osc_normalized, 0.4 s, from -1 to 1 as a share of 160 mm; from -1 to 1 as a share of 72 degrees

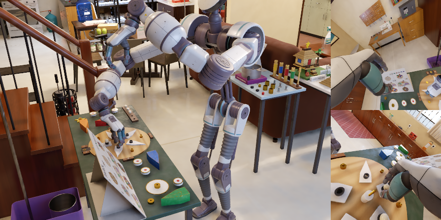R 644 -173 851, 2 0 -100, -8 100 0, 24, tips 22 36 154, 30 80 154, 5 80 155. L 693 6 1371, -1 0 -100, -100 0 1, 50, tips 22 -23 153, 30 -93 155, 6 -93 154. Camera 1435 1262 1819, -56 -70 -43, -77 64 -3

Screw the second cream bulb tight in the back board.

[0.020, -0.009, -0.002, -0.004, -0.003, 0.638, 0.61, 0.000, 0.000, 0.000, 0.000, 0.000, 0.000, 0.000, 0.000, 0.000, 0.000, 0.000, 0.000, 0.000, 0.000, 0.000, 0.15, 0.000, 0.000, 0.000, 0.000, 0.000, 0.000, 0.000, 0.000, 0.000]
